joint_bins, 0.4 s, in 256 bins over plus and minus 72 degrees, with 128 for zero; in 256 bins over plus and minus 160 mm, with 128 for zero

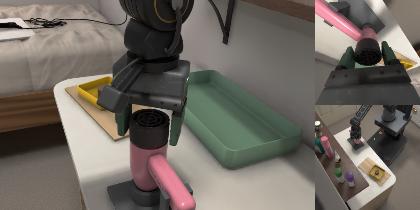R joints 7 27 98 0 55 -44, 529 -56 153, 0 0 -100, -60 80 0, 67. Torso joints 378. Camera 291 -350 403, 57 66 -49, 78 -63 5

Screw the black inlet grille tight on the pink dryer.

128 128 128 128 128 90 137 128
